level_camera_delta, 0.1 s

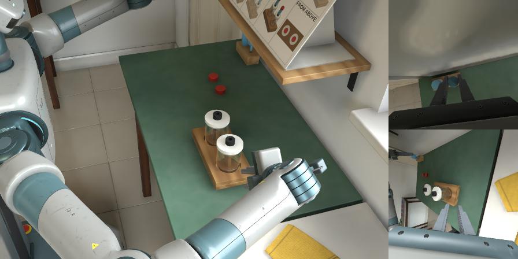R 140 777 713, -20 71 68, 20 71 -68, 26. L 229 814 1459, 33 94 6, 20 0 -98, 29. Base. Camera 1720, 1 66 75, 100 -1 0

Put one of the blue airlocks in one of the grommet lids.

R500500500 L499490500500500500472 B500500500
